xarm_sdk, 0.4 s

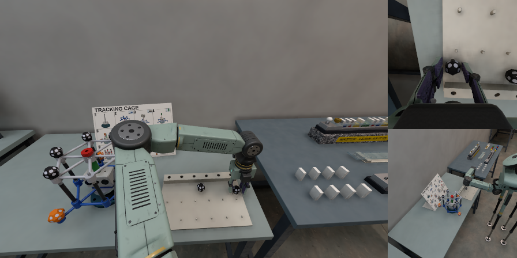R 559 -293 29, 0 0 -100, 15 99 0, 43. Base. Camera 242 -22 582, 81 -21 -55, -25 -97 0
arm.set_servo_cartesian([559.2, -293.4, 29.2, -179.9, 0.0, 171.3])
arm.set_gripper_position(305)
base.move(0.0, 0.0, 0.0)

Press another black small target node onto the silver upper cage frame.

arm.set_servo_cartesian([559.2, -293.3, 29.0, -179.7, -0.1, 171.3])
arm.set_gripper_position(3)
